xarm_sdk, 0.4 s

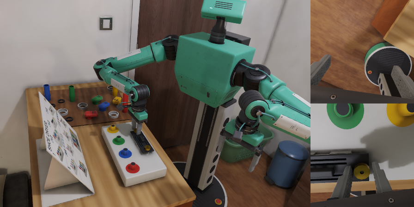R 429 -116 88, -1 -1 -100, -21 -98 2, 35. L 454 398 280, 0 0 -100, 0 -100 0, 110. Base. Camera 1152 627 833, -65 -58 -49, -70 70 11
right.set_servo_cartesian([429.2, -115.7, 88.3, 179.1, 0.2, -12.1])
right.set_gripper_position(272)
left.set_servo_cartesian([453.5, 398.3, 280.2, -179.8, 0.2, -0.1])
left.set_gripper_position(850)
base.move(0.0, 0.0, 0.0)

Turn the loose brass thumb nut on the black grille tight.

right.set_servo_cartesian([428.6, -115.0, 88.3, 179.8, 0.9, 36.1])
left.set_servo_cartesian([453.6, 398.2, 280.2, -179.8, 0.3, -0.1])
base.move(0.0, 0.1, 0.0)
